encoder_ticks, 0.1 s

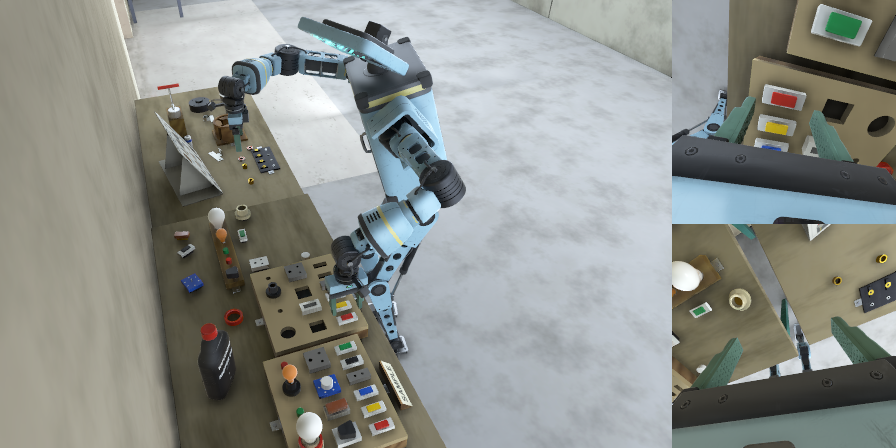R joints 115 16 -94 72 -82 91 -124, 559 -78 267, 1 0 -100, 0 -100 0, 110. L joints 66 106 -80 100 96 -60 96, 249 646 108, 0 1 -100, 97 24 0, 68. Torso joints 479. Base. Camera 368 1680 1258, -7 -77 -63, -99 11 -2
3355,2230,977,2866,1113,3080,633,110,2797,3259,1141,3181,3143,1368,3145,68,479,0,0,2048

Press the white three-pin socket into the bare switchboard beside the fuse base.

3355,2225,976,2862,1113,3080,633,110,2797,3255,1139,3174,3146,1369,3140,68,479,2,5,2056
